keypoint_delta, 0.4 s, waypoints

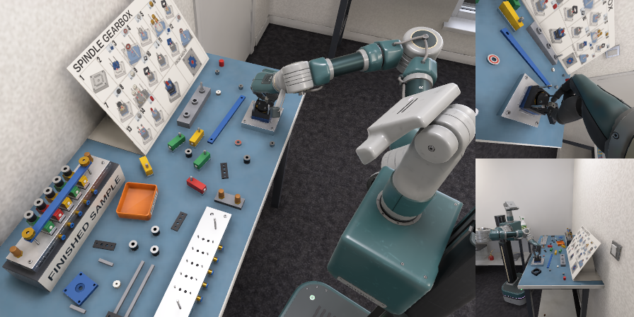R 92 823 875, 18 90 39, -88 -3 48, 3, tips 15 34 124, 16 59 125, 7 44 68, -10 41 60, -21 40 55. Base. Camera 915, 0 79 61, 100 0 0

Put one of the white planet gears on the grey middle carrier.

R501507499495500502503501497t500503499i500496499m500500500r500500500l500500500 B500500500
